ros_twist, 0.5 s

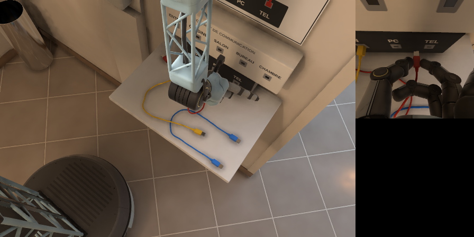R 671 -353 958, 68 -1 -73, -3 -100 -1, 10, tips 0 -13 177, 30 129 153, 0 20 177, -30 -26 120. Camera 163 -539 1780, 35 24 -91, 60 -80 2

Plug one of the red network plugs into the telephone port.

twist: {linear: {x: 0.017, y: -0.062, z: -0.037}, angular: {x: 0.00, y: 0.02, z: 0.00}}
gripper: {position: 0.000}
thumb: {thumb_x: 0.000, thumb_y: 0.000, thumb_z: 0.000}
index: {index_x: 0.000, index_y: 0.000, index_z: 0.000}
middle: {middle_x: 0.000, middle_y: 0.000, middle_z: 0.000}
ring: {ring_x: 0.000, ring_y: 0.000, ring_z: 0.000}
